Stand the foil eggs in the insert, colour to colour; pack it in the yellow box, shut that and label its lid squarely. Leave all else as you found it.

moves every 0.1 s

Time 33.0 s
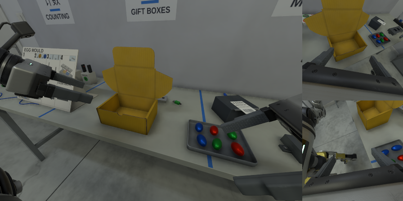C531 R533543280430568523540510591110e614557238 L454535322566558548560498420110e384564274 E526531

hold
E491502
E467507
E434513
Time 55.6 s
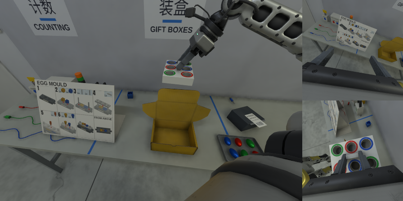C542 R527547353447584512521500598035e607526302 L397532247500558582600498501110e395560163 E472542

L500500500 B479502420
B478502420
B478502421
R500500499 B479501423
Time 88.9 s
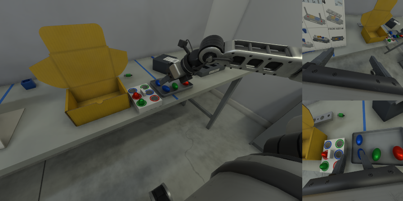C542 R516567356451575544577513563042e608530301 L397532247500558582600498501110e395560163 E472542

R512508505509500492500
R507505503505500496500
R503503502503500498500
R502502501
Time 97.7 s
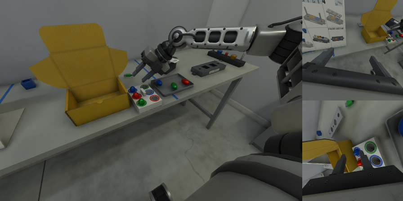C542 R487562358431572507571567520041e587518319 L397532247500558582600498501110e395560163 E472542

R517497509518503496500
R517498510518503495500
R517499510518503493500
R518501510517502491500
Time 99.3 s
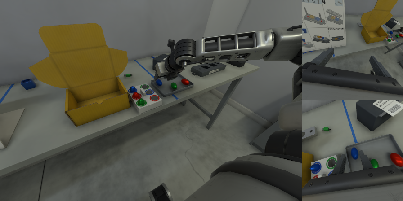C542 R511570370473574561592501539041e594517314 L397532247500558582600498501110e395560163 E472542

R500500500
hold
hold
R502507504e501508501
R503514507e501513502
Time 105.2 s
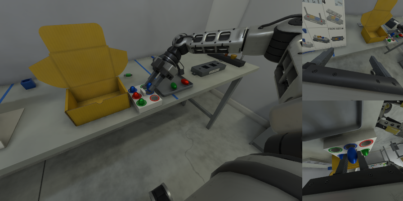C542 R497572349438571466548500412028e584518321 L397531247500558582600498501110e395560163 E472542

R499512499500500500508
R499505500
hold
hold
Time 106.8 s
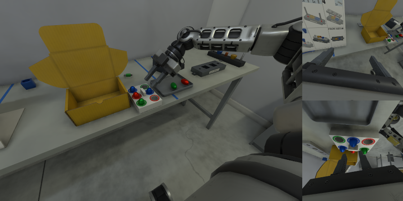C542 R498565349435571473563532429036e589518318 L397532247500558582600498502110e395560163 E472542

R500500500534464514506
R502500501525477509500
R505499502515492504500
R509497504513500501500
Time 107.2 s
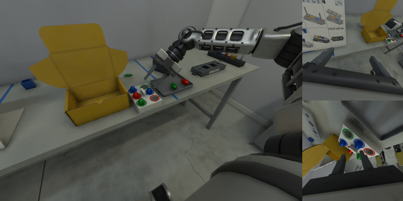C542 R499565350434572478575560472042e591520317 L397532247500558582600498501110e395560163 E472542

R512497505516502501500
R513496506518502501500
R513496506518502501500
R513496506518502500500
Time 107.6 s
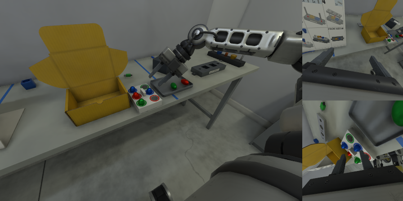C542 R504563352433574498574566486042e599522310 L397532247500558582600498501110e395560163 E472542

R513497506518502499500
R514498506517502497500
R514498506517502495500
R514499507517501493500
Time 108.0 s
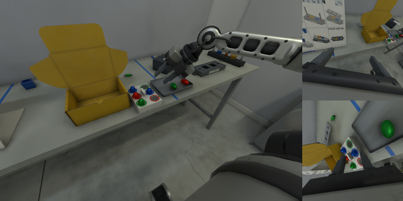C542 R510562354436575517576565499042e605526304 L397532247500558582600498501110e395560163 E472542

R515500507516501492500
R515501507515502491500
R515501506515502490500
R515502506514501489500
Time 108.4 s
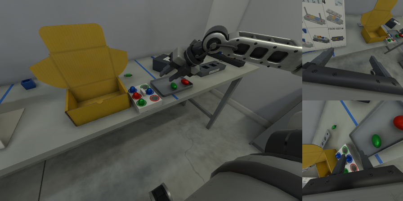C542 R517562357447576539584552514042e608528301 L397532247500558582600498501110e395560163 E472542

R516504507513501488500
R516506507512501487500
R516508506511501486500
R516510506509501485500
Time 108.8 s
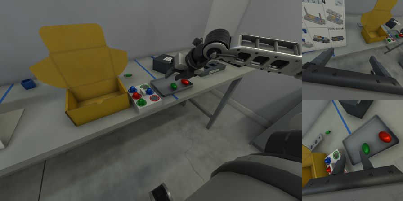C542 R524564360462576553593532520042e609529300 L397532247500558582600498501110e395560163 E472542

R516511506508502484500
R515510506508502484500
R513508506508501485500
R509506504505501490500
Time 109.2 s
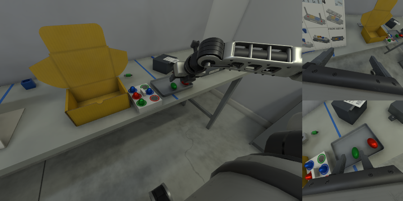C542 R530569363481575563598507521042e607528302 L397532247500558582600498502110e395560163 E472542

R505503502503501494500
R503502501
R502502500501500498500
hold
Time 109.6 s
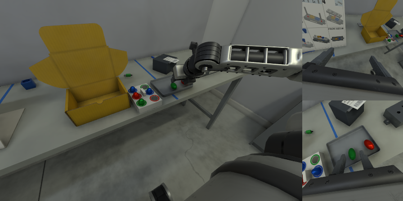C542 R532570363486574566598500520042e607528303 L397532247500558582600498502110e395560163 E472542

hold
hold
R498507502e497495502
R495515504e495495506
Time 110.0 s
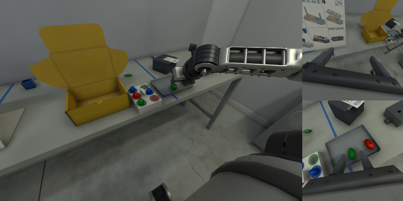C542 R531572364487574566598500520042e606527303 L397532247500558582600498502110e395560163 E472542

R495521507e494501508
R496525507e493502508
R498520506e495501506
R498513505
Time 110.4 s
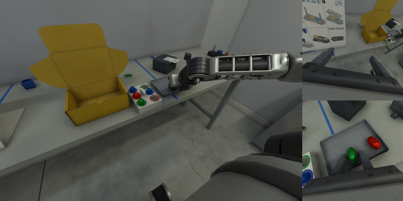C542 R530581366487574566598500520042e604527306 L397532247500558582600498502110e395560163 E472542

R500507502
hold
hold
R500500500500500500485
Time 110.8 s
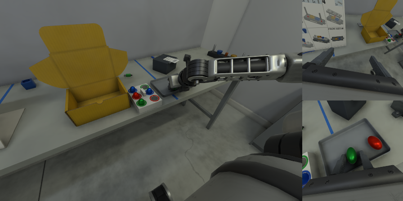C542 R530582367487574566598500520042e604528307 L397532247500558582600498501110e395560163 E472542

hold
hold
R500500500500500500497
hold
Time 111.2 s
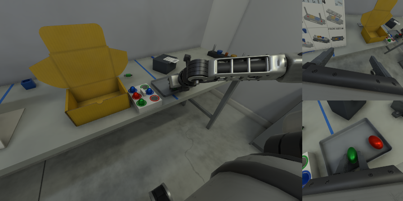C542 R530582367487574566598500520028e604528307 L397532247500558582600498502110e395560163 E472542

hold
hold
hold
R498490500499500502500
R497478500498499505500
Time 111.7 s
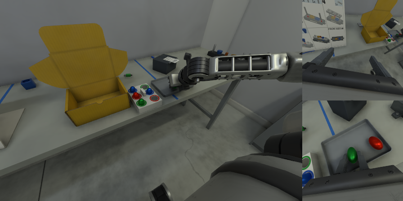C542 R529579367485574565598502520028e604528306 L397532247500558582600498502110e395560163 E472542

R494469500497499508500
R491467500496499511500
R488475499493499513500
R487486498491499514500
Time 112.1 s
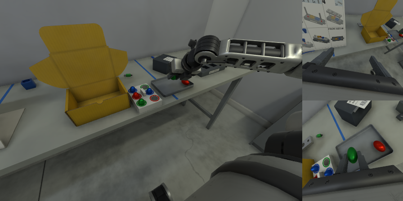C542 R525567367471576559596521521028e606527304 L397532247500558582600498501110e395560163 E472542

R485492497490499515500
R485493497490498515500
R485493497489498515500
R485494497488499514500
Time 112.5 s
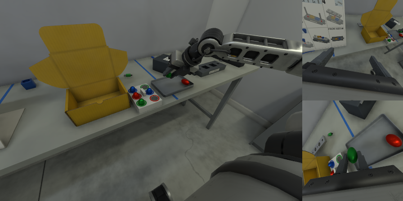C542 R519564365453576546588544517028e606527303 L397532247500558582600498501110e395560163 E472542

R484496497487499512500
R484497497486499510500
R484498496485499509500
R484499496485498509500e489491510
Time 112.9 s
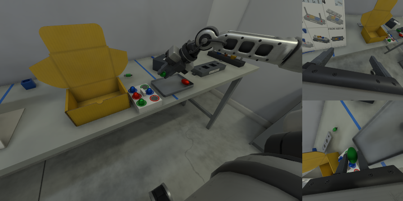C542 R513563364442575531581558509028e604526306 L397532247500558582600498502110e395560163 E472542

R484500496484498508500e488490511
R484499497483498506500e486493513
R484501496483498505500
R484502496483499504500
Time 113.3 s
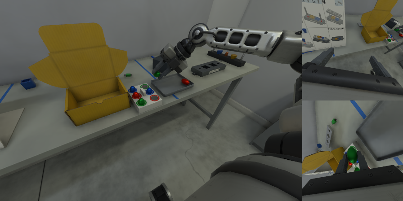C542 R505563362433574508574567493028e598522312 L397531247500558582600498502110e395560163 E472542

R484501496482499502500
R484502496482498500500
R484502496482498498500
R485502496482499497500
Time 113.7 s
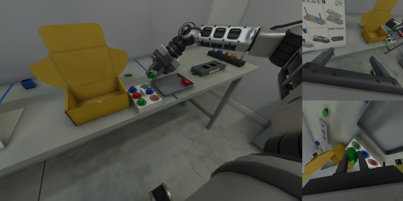C542 R498563361434574486575563477028e589520319 L397531247500558582600498502110e395560163 E472542

R485502496483499497500
R485502497484498497500
R488502498487498498500
R492501498491499498500
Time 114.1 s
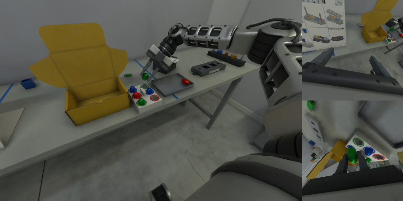C542 R492564360437571469577554466028e578520325 L397531247500558582600498502110e395560163 E472542

R496500499495500499500
R498500499
R500501500499500500500
R500500500
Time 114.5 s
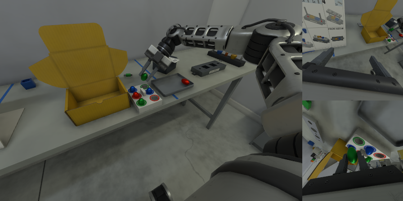C542 R491564359438570466578552464028e575521326 L397531247500558582600498502110e395560163 E472542

hold
hold
R500500500486516492500
R500500500472532484500
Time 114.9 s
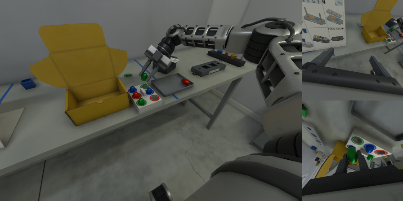C542 R491564359438571466574540446028e575520326 L397531247500558582600498502110e395560163 E472542

R500500500467539481500e497487499
R500501500469536482500
R500505500480523489500
R500512500
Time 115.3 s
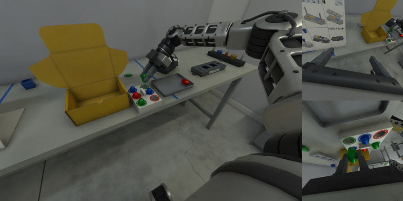C542 R491566359438571467548500412028e574516326 L397532247500558582600498501110e395560163 E472542

R499519499
R499523499500500500500
R499519499
R499512500500500500508
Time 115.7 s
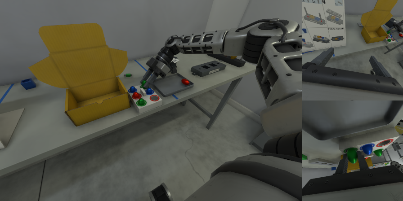C542 R491574359438571466547500412030e574520326 L397532247500558582600498502110e395560163 E472542

R500505500
hold
hold
hold
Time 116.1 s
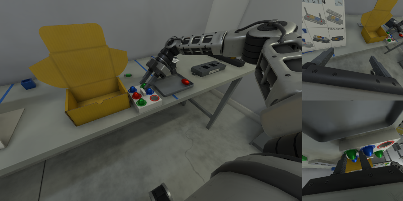C542 R491575359438571467548500412036e573520326 L397532247500558582600498502110e395560163 E472542

hold
R501490501501501501500
R502480501503501501500
R503475501504501501500
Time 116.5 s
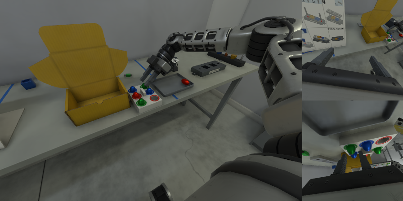C542 R492569359437571469547503412036e575519326 L397532247500558582600498502110e395560163 E472542

R503478501506499502500
R502487501517485508500
R501495500529469513500
R500500500534462515500
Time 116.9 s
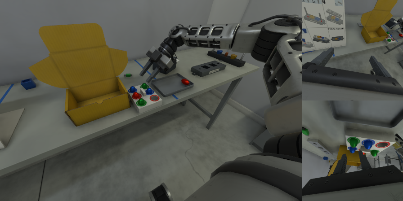C542 R492565360436571472567535435036e578518324 L397532247500558582600498501110e395560163 E472542

R500500500535461516500
R500500500535460516500e500505501
R500500500535460515500
R499500500535461515500
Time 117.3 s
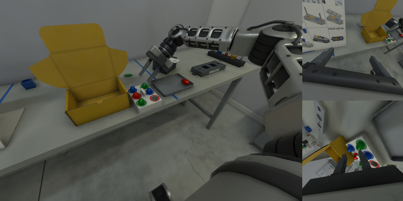C542 R492565360436571472573568507036e579521325 L397532247500558582600498502110e395560163 E472542

R501500500533464515506
R507499501524478510500
R513497503515493504500
R522494506514502502500
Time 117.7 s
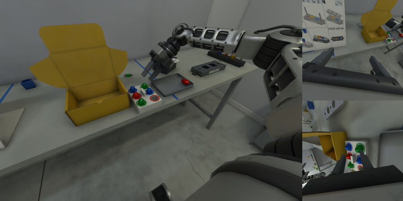C542 R496564360435573479558566547042e583524323 L397532247500558582600498501110e395560163 E472542

R529493508516505501500
R535494509517505499500
R536497509517505496500
R538499510516505495500
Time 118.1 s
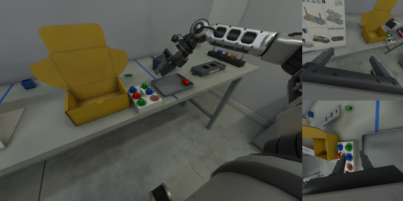C542 R509562364435576500563553557042e596525314 L397532247500558582600498501110e395560163 E472542

R539500510516504494500
R539500510516504493500
R539500510517504493500
R539502510516504492500
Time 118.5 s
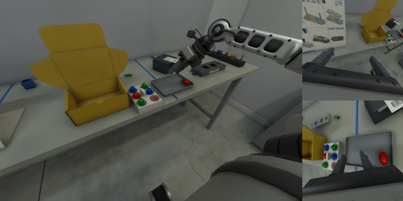C542 R528562368445579526572529563042e606528303 L397532247500558582600498501110e395560163 E472542

R539505510515504491500
R539512510514504490500
R538518509512504489500
R528516507508503491500
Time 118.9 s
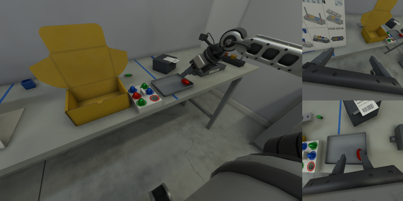C542 R544567372459580544578505562042e613532294 L397532247500558582600498501110e395560163 E472542

R516510504504502494500
R508506502502501497500
R504503501
R502501501
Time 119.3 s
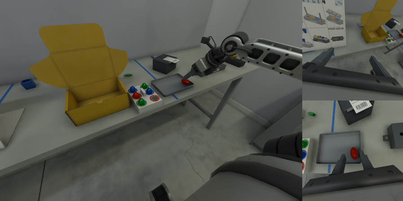C542 R548570373463580547579500562042e614533292 L397532247500558582600498501110e395560163 E472542

hold
hold
hold
R499508503500500499494
R498516506
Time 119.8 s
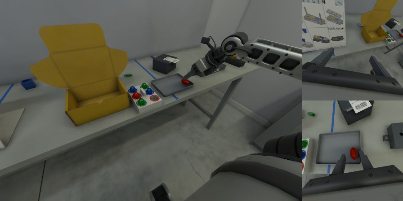C542 R548571374463580547579500561036e614533292 L397532247500558582600498502110e395560163 E472542

R496519507
R495518506
R496512503
R497506501
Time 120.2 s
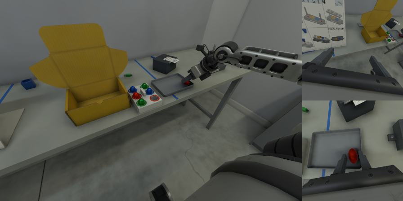C542 R546578376463580547579500561036e612533295 L397532247500558582600498502110e395560163 E472542

R496501497
R494502495
R495508496
R497514497500499500500
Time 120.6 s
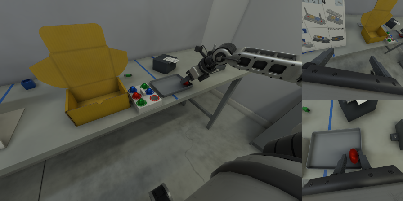C542 R544578375463580548579499561037e612533295 L397532247500558582600498501110e395560163 E472542

R499514497
R499513498497500500490
R499513498
hold
